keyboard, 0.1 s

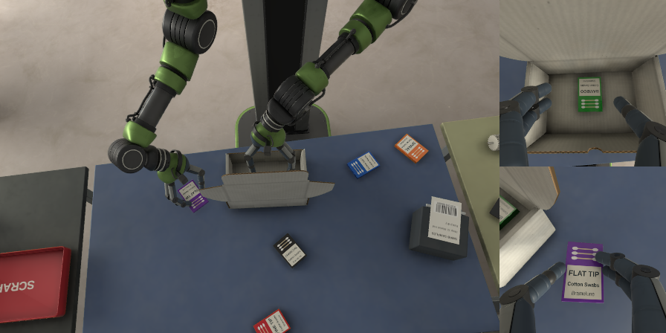R -238 946 299, 31 86 -40, -71 -7 -70, 45, tips 0 -32 145, 12 25 146, -12 34 147. L -11 910 354, 4 85 -53, -99 9 8, 86, tips 0 53 146, 12 -51 147, -12 -51 147. Base. Camera 1016, -7 92 37, 100 8 0

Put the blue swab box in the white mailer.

R> d13 r14 w8 i1 e3 j1 x15 L> d23 r3 w5 q2 z13
